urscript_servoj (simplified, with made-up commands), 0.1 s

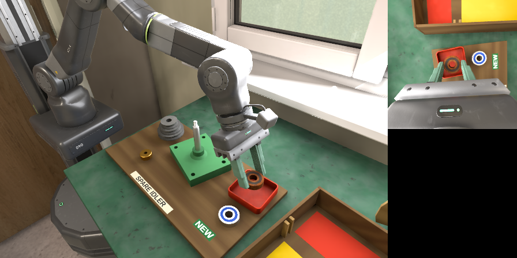R joints -11 57 50 -9 54 -156, 808 50 71, 35 -6 -93, -17 -99 0, 43. Torso joints 320. Camera 983 -280 482, -57 56 -60, 75 66 -9
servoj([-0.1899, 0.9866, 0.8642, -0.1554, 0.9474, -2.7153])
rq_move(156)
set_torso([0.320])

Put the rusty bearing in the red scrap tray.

servoj([-0.1912, 0.9937, 0.8649, -0.1554, 0.9418, -2.7168])
rq_move(180)
